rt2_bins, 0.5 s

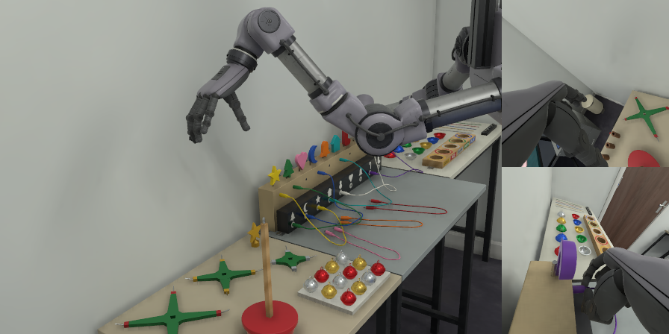R 235 -809 112, 15 -20 -97, -89 -45 -4, 0, tips 12 40 107, 21 54 110, 5 45 62, -12 43 55, -28 40 51. L 691 239 496, -6 9 -99, -86 -51 1, 96, tips 15 12 123, 26 -105 124, 5 -106 125, -16 -106 122, -40 -102 103. Base. Camera 515 1331 806, 10 -94 -34, -99 -8 -6

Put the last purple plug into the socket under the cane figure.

0 121 130 126 128 128 128 255 129 130 127 128 126 127 128 128 128 128 128 128 128 128 128 128 128 128 128 128 128 0 128 128 128 128 128 128 128 128 128 128 128 128 128 128 128 128 128 128
